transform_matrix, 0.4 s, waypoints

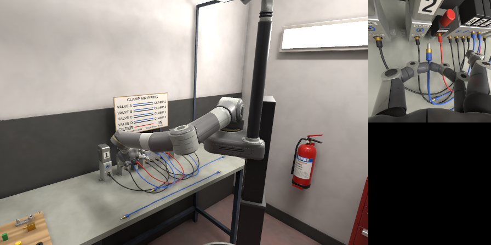R 613 73 132, 18 -60 -78, -67 -66 35, 0, tips 0 -13 159, 30 95 176, 0 8 163, -30 94 177. Base. Camera -36 1106 720, 29 -92 -27, -95 -30 2
matrix: 0.721 -0.669 0.181 0.613 -0.457 -0.655 -0.601 0.073 0.521 0.350 -0.778 0.132; gripper: 0.000; thumb: 0.000 -0.013 0.159; index: 0.030 0.095 0.176; middle: 0.000 0.008 0.163; ring: -0.030 0.094 0.177
base: 0.000 0.000 0.000

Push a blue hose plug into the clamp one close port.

matrix: 0.781 -0.570 0.256 0.678 -0.340 -0.732 -0.590 0.150 0.524 0.373 -0.766 0.121; thumb: 0.000 0.006 0.145; index: 0.030 0.094 0.176; middle: 0.000 -0.023 0.138
